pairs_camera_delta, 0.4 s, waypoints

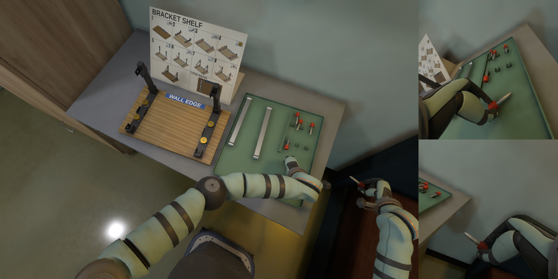R 540 161 738, -6 8 99, 65 -75 10, 5, tips 13 26 105, 13 50 106, 5 37 55. L 311 113 818, 17 35 92, 17 91 -38, 3, tips 13 -29 104, 13 -51 105, 6 -37 58. Base. Camera 833, -5 -38 -92

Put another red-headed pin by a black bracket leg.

R: position x=-2 y=-1 z=+1 rotation rx=+0.0 ry=-0.1 rz=-0.2 grip=-5 thumb thumb_x=+1 thumb_y=+7 thumb_z=-2 index index_x=+1 index_y=-7 index_z=-2 middle middle_x=+0 middle_y=+0 middle_z=+0 | L: position x=-1 y=-7 z=-19 grip=-3 thumb thumb_x=+1 thumb_y=-12 thumb_z=-4 index index_x=+2 index_y=+13 index_z=-4 middle middle_x=+0 middle_y=+0 middle_z=-2 | base forward=+0 left=+0 turn_left=+0.0
